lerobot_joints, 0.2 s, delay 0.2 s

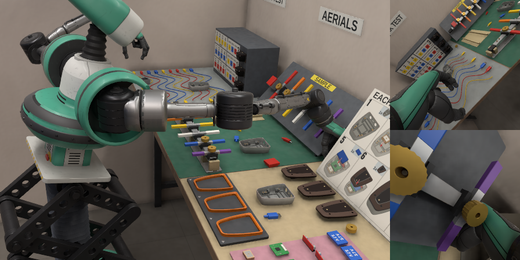R joints 105 29 -104 46 67 -61 52, 754 -335 16, -6 -11 -99, 89 -46 0, 34, tips 15 22 124, 24 71 126, 6 71 125, -10 40 66, -21 39 60. L joints 118 109 -82 105 108 -80 -27, 399 500 173, 0 1 -100, -90 43 0, 50, tips 15 -14 125, 24 -79 125, 7 -80 125, -10 -40 66, -21 -39 59. Torso joints 164. Base. Camera -244 -1181 670, 45 79 -42, 88 -48 4
{"right_j1.pos": 105.0, "right_j2.pos": 29.2, "right_j3.pos": -103.8, "right_j4.pos": 45.7, "right_j5.pos": 66.7, "right_j6.pos": -61.3, "right_j7.pos": 51.8, "right_grip.pos": 35, "right_thumb_x.pos": 15.0, "right_thumb_y.pos": 22.2, "right_thumb_z.pos": 124.3, "right_index_x.pos": 23.8, "right_index_y.pos": 71.1, "right_index_z.pos": 125.6, "right_middle_x.pos": 6.4, "right_middle_y.pos": 71.2, "right_middle_z.pos": 125.0, "right_ring_x.pos": -9.8, "right_ring_y.pos": 40.5, "right_ring_z.pos": 66.1, "right_little_x.pos": -20.9, "right_little_y.pos": 39.2, "right_little_z.pos": 59.7, "left_j1.pos": 118.3, "left_j2.pos": 108.5, "left_j3.pos": -81.8, "left_j4.pos": 104.9, "left_j5.pos": 108.2, "left_j6.pos": -80.1, "left_j7.pos": -27.3, "left_grip.pos": 52, "left_thumb_x.pos": 15.1, "left_thumb_y.pos": -14.3, "left_thumb_z.pos": 124.6, "left_index_x.pos": 23.6, "left_index_y.pos": -79.3, "left_index_z.pos": 125.2, "left_middle_x.pos": 6.5, "left_middle_y.pos": -79.7, "left_middle_z.pos": 125.4, "left_ring_x.pos": -9.6, "left_ring_y.pos": -40.2, "left_ring_z.pos": 65.8, "left_little_x.pos": -21.5, "left_little_y.pos": -38.9, "left_little_z.pos": 59.5, "t1.pos": 163.8, "forward.pos": 0.0, "left.pos": 0.0, "turn_left.pos": 0.0}

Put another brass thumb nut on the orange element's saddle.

{"right_j1.pos": 105.0, "right_j2.pos": 29.2, "right_j3.pos": -103.8, "right_j4.pos": 45.8, "right_j5.pos": 66.7, "right_j6.pos": -61.3, "right_j7.pos": 51.8, "right_grip.pos": 20, "right_thumb_x.pos": 15.1, "right_thumb_y.pos": 29.6, "right_thumb_z.pos": 124.3, "right_index_x.pos": 23.8, "right_index_y.pos": 60.2, "right_index_z.pos": 124.8, "right_middle_x.pos": 6.4, "right_middle_y.pos": 64.2, "right_middle_z.pos": 125.0, "right_ring_x.pos": -10.7, "right_ring_y.pos": 40.5, "right_ring_z.pos": 66.1, "right_little_x.pos": -20.5, "right_little_y.pos": 39.3, "right_little_z.pos": 59.7, "left_j1.pos": 118.3, "left_j2.pos": 108.5, "left_j3.pos": -81.8, "left_j4.pos": 104.9, "left_j5.pos": 108.2, "left_j6.pos": -80.1, "left_j7.pos": -27.3, "left_grip.pos": 52, "left_thumb_x.pos": 15.1, "left_thumb_y.pos": -13.8, "left_thumb_z.pos": 124.6, "left_index_x.pos": 23.5, "left_index_y.pos": -79.2, "left_index_z.pos": 125.2, "left_middle_x.pos": 6.6, "left_middle_y.pos": -79.7, "left_middle_z.pos": 125.4, "left_ring_x.pos": -9.7, "left_ring_y.pos": -40.2, "left_ring_z.pos": 65.7, "left_little_x.pos": -21.3, "left_little_y.pos": -38.9, "left_little_z.pos": 59.5, "t1.pos": 163.8, "forward.pos": 0.0, "left.pos": 0.2, "turn_left.pos": 0.0}
